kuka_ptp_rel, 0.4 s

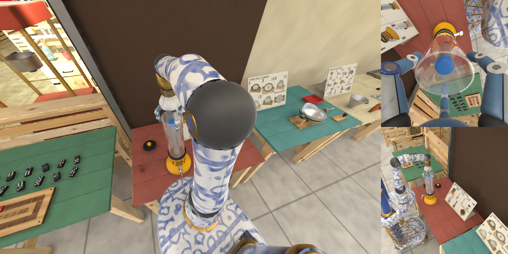R joints -9 -1 -24 107 0 74 -123, 402 -85 443, 1 1 -100, -32 95 1, 97, tips 0 -56 146, 49 29 146, -49 29 146. Torso joints 571. Base. Camera 3 104 873, 54 -40 -74, -60 -80 0

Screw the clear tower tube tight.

PTP_REL {A1 0.15, A2 -0.17, A3 0.12, A4 0.22, A5 -0.12, A6 -0.17, A7 5.53}
GRIP(77.0)
SET_thumb({thumb_x 0.0, thumb_y 26.2, thumb_z -4.1})
SET_index({index_x -33.5, index_y -18.9, index_z -9.1})
SET_middle({middle_x 34.4, middle_y -19.2, middle_z -9.8})
